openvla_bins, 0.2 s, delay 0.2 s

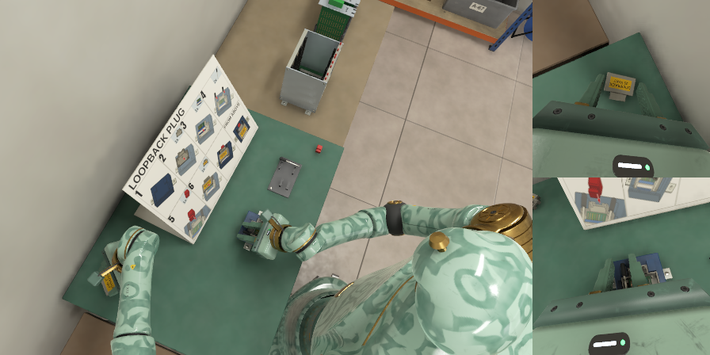R -59 149 1051, -74 -3 67, 38 -84 38, 26. L -404 263 975, -58 53 62, -48 -83 26, 57. Base. Camera 1075, 9 -37 -93

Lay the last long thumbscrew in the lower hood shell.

131 121 123 128 128 128 61 128 128 128 128 128 128 132 128 128 128
